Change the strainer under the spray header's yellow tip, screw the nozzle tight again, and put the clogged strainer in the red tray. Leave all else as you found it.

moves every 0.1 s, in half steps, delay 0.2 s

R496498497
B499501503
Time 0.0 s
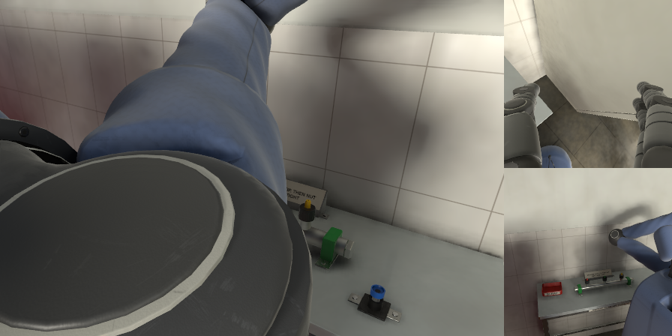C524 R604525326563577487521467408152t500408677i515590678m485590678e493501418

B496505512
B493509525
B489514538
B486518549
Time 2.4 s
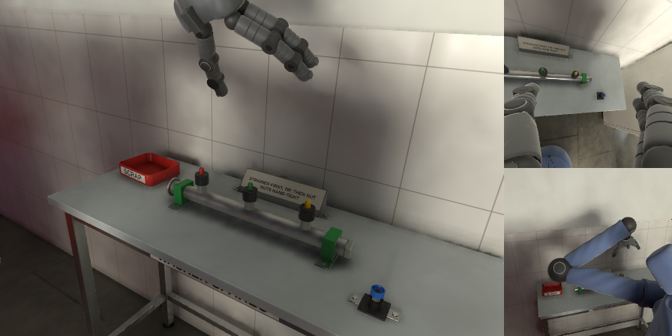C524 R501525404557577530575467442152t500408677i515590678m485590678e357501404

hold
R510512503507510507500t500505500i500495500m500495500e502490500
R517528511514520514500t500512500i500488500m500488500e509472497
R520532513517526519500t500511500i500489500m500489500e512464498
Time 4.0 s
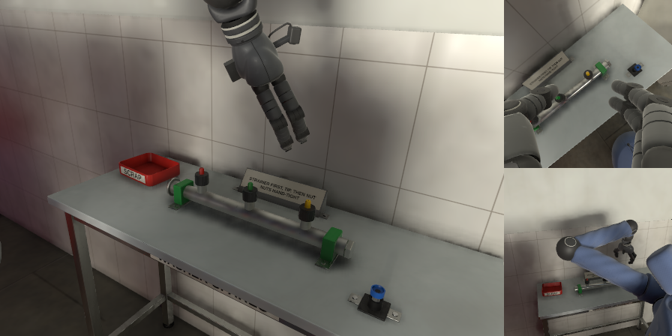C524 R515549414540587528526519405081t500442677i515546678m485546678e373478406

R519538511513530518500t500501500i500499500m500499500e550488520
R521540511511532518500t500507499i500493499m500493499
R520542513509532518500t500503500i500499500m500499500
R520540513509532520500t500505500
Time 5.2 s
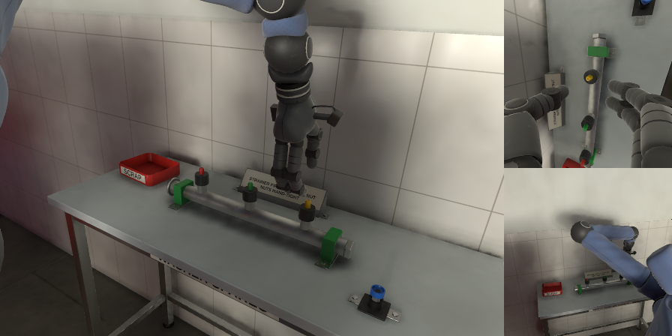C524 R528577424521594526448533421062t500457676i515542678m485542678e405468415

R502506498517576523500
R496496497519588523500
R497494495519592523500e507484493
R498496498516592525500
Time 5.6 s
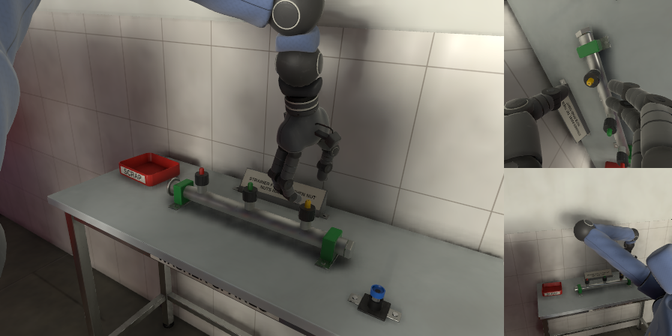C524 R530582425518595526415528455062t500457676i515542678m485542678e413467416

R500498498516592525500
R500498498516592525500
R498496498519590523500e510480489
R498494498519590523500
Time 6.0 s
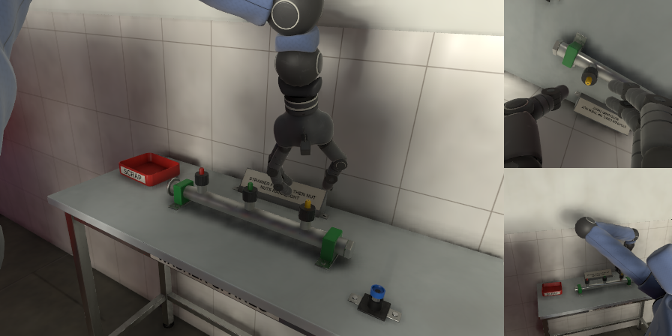C524 R530582425518595525403512523062t500457676i515542678m485542678e414463414

R499496496516590525500
R498496498516592525500
R498498498513572518500
R498496498507534509500
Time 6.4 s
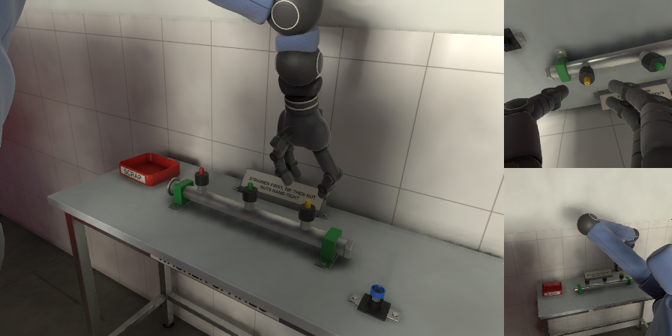C524 R530582425518595525439490578062t500457676i515542678m485542678e415458412

R498496498502508502500
hold
hold
hold
R499496496
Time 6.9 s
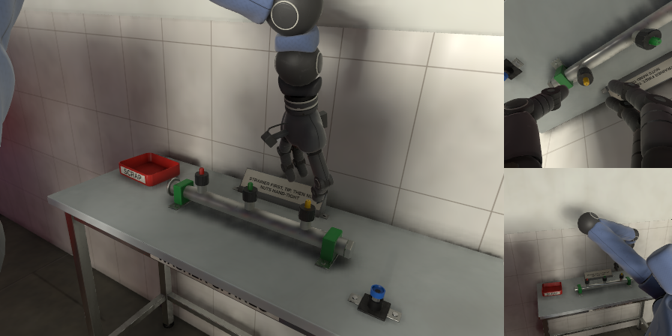C524 R530582425518595525460484590062t500457676i515542678m485542678e415457411

R497494495
R497492495
hold
hold
hold
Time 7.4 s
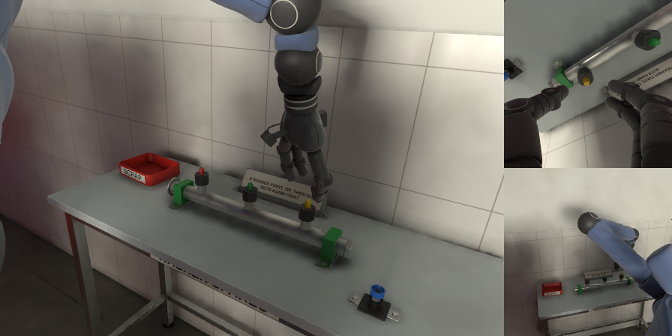C524 R530582425518595525460484590062t500457676i515542678m485542678e415457410

R502508500493500505500t500505500i500495500m500495500
R506518503484500512500
R509522505482500513500t500505500i500495500m500495500
R509522505482500513500t500505500i500495500m500495500
R505522505482500513500t500505500i500495500m500495500e550514516
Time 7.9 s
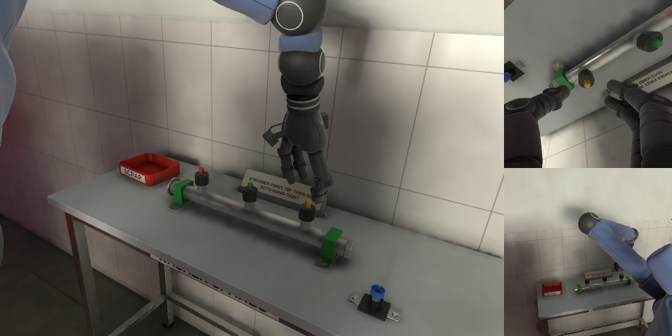C524 R530584425514597520460487591056t500460676i515538678m485538678e418458412

R503522505482500513500t500503500i500498500m500498500
R504522503484500512500t500512497i500491498m500491498
R504524503489500508500t500504499i500497499m500497499
R504524501493500505500t500510497i500492498m500492498
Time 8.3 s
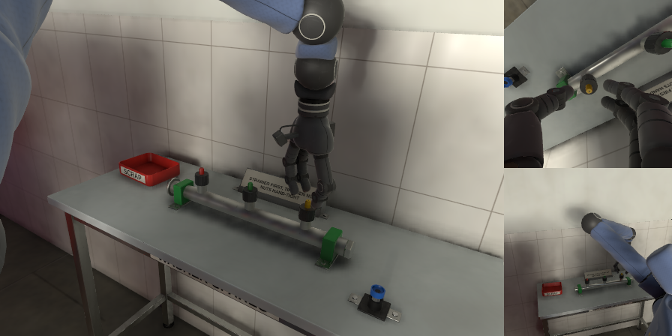C524 R532589426504600506461496592045t500466677i515533678m485533678e427460415

R500524500t500495501i500503501m500503501
R498524498t500494502
R498522498
R499512496
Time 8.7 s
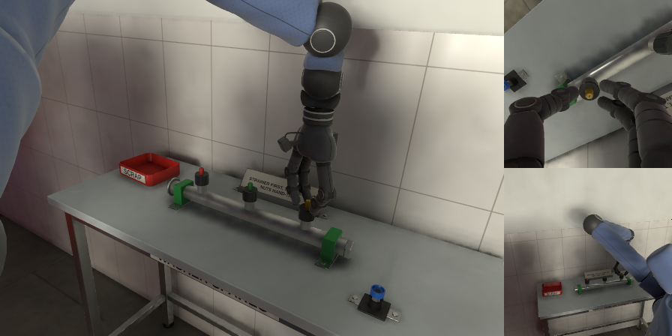C524 R533595427500600500461500592031t500474674i515528676m485528676e432464418

hold
R498496498
hold
Rt500504500i500497500m500497500
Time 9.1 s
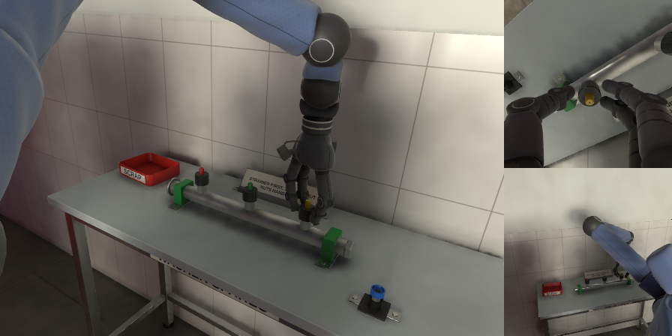C524 R532599427500600500461500592042t500467677i515532678m485532678e433467419

R500498498502498500500t500505500i500496500m500496500
R500498498502496500500t500505500
Rt500505500i500496500m500496500
Rt500505500i500496500m500496500
Rt500502500i500496500m500496500
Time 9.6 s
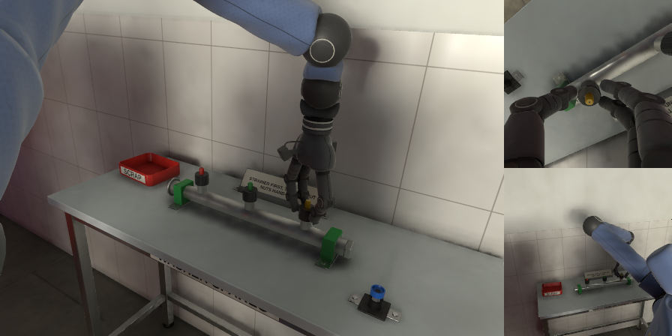C524 R533599427500600500460499592035t500471677i515529678m485529678e433467419

Rt500499500i500496501m500496501
R498496500t500502499i500501500m500501500
R498496498500496498500t500513496i500493498m500493498
R498496498500482498500t500525490i500485494m500485494
R498496498500464500500t500531487i500478492m500478492
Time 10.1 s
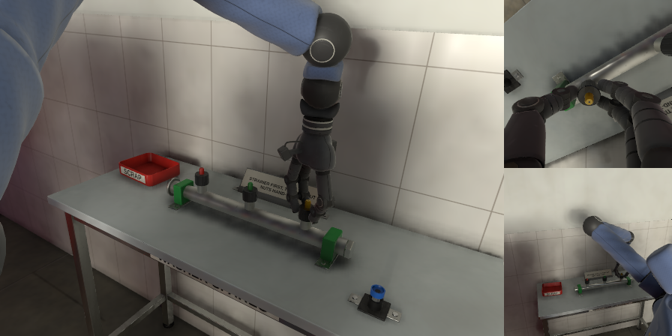C524 R533599427500600501460499591029t500473677i515525678m485525678e433466419

R500496500500456500500t500529487m500479492
R500494500500456500500t500529487m500478492
R498494500500472500500
hold
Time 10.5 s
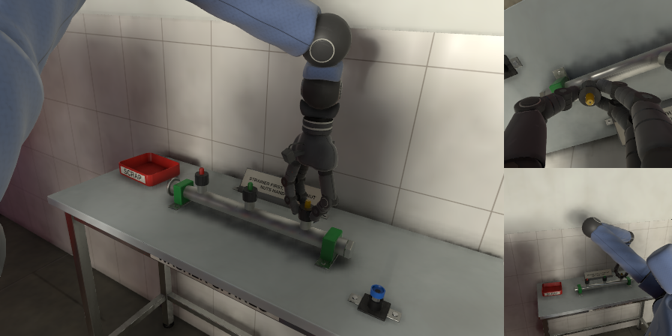C524 R533599427500600500441500581024t500477676i515523677m485523677e432469420

hold
R498496500500484500500t500528488i500481493m500480493
R498496500500464500500t500525489i500483494m500482493
R498494502500436500500t500524490i500484494m500483494
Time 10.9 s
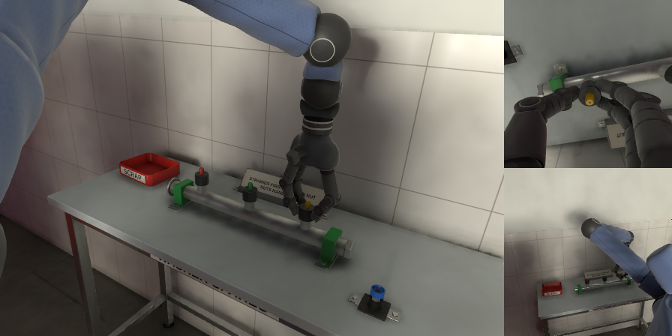C524 R533599427500600500432500573024t500476676i515523677m485523677e431470421

R500494502500414500500t500522491i500485495m500484495
R498494502500402500500t500521491i500486495m500485495
R498494502500400500500e504530513
R498494502500400500500t500521492i500487496m500486495
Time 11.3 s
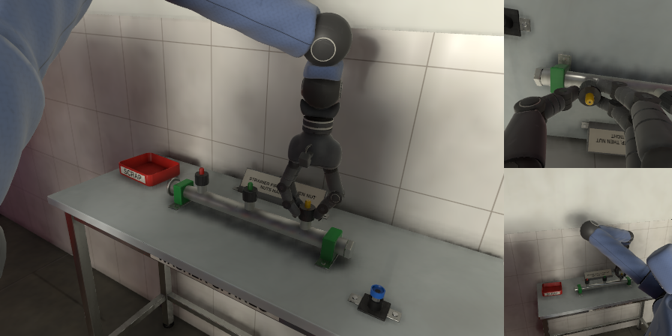C524 R533599427500600500411500546024t500476676i515523677m485523677e430474423

R498494500502400500500t500520492
R496494499500400500500
R496494499500400500500
R496496499500400500500
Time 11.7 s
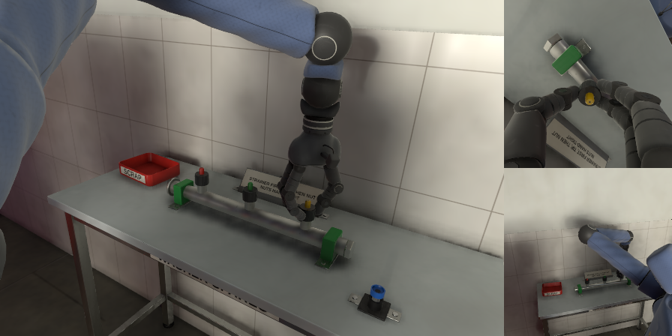C524 R533599428500600500403500476024t500476676i515523677m485523677e429480425

R496494499500400502500
R496494499500400502500e505516507
R496496497500404500500e509484495
R494494497502408500500
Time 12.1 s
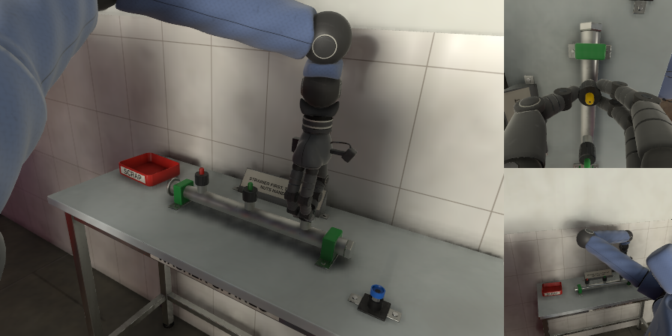C524 R533599428500600499452499412025t500476676i515523678m485523677e427487428

R494494497500408500500e501514504
R496496497500404500500
R497494495500404500500e506502501
R497494495500406500500e509484495
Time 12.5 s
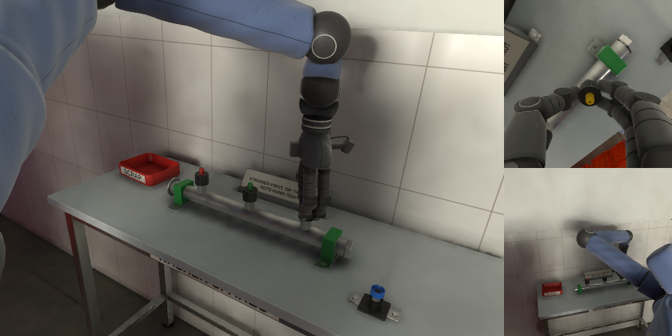C524 R532599428500600499520500402024t500476676i515523678m485523677e427486427

R497494495500408500500
R497494495500410500500e503520507
R499494496500410500500e505514505
R499494494500410500500e513484496
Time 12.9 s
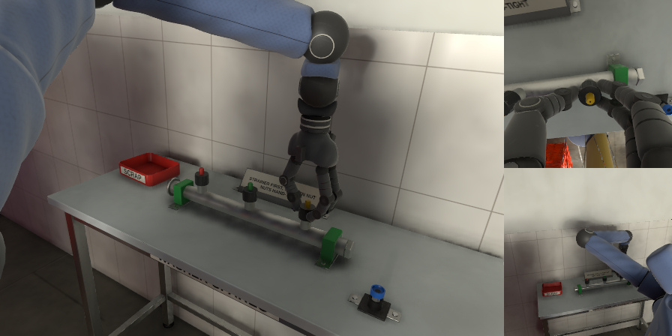C524 R532599428500600500579500438025t500476676i515523678m485524677e426486427

R499494494500410500500e512490498
R501494496500410500500
R501494496500410500500e505526509
R501496496500408500500e508508503
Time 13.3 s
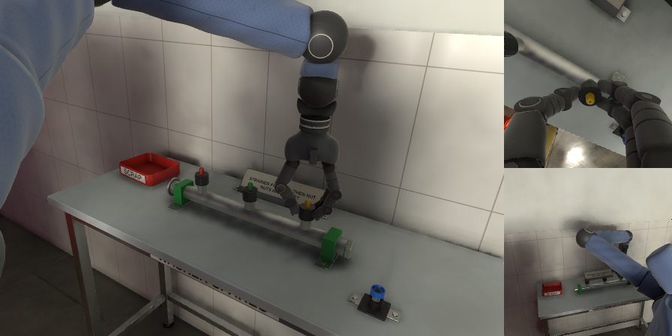C524 R532599428500600500600500500024t500476676i515523678m485524677e426485427

R501496496500408500500e513484496
R501494496500410500500e510494500
R500494498500426500500
R500494498498462500500
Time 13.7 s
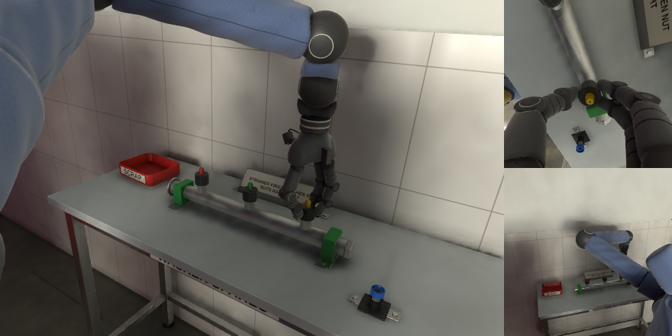C524 R532599427500600500578499563024t500476676i515523678m485524677e426486427

hold
R500496498500500500500
hold
Rt500511497i500493498m500492498e508494499
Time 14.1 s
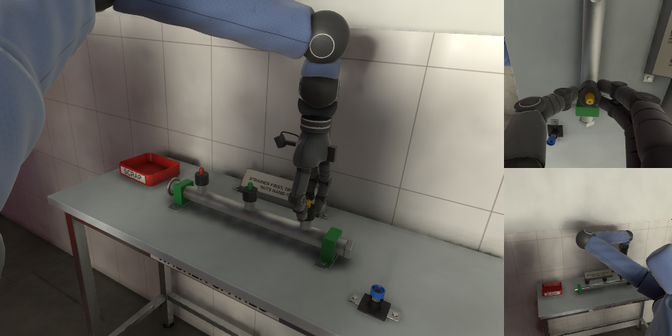C524 R532599427500600500553500585024t500476676i515523678m485524677e426487427

R500496500500504500500t500501500i500499500m500499500e509482495
R500496498500510500500t500499500i500501500m500501500e512470490
R500496498500522500500t500498500i500503500m500503500e512466488
R498496500500542500500t500498499i500503500m500504500
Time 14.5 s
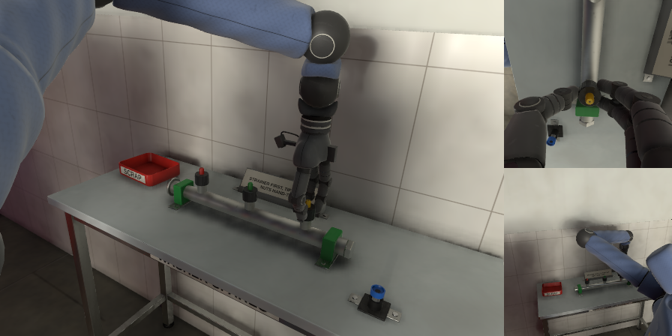C524 R532599427500600500554500584026t500475677i515523678m485524678e427485427

R496496499500570498500i500502500m500503500e509478491
R496496499500588498500m500501500
R496496499500594500500
R498496498500596500500t500499500i500501500e518476491
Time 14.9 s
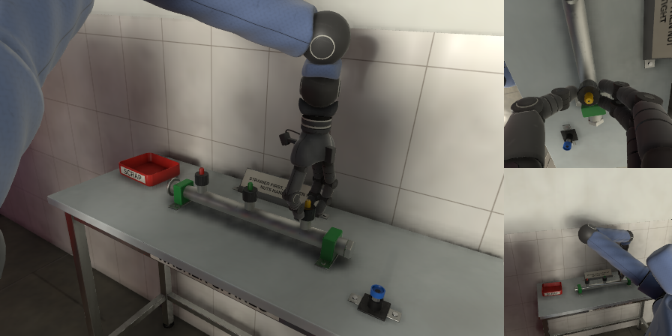C524 R532599427500600500577500563032t500472676i515527678m485528678e428478424

R500496500500596500500
R498496500500596498500t500499500
R500496498500598498500e518474489
R498496500500600500500m500501500
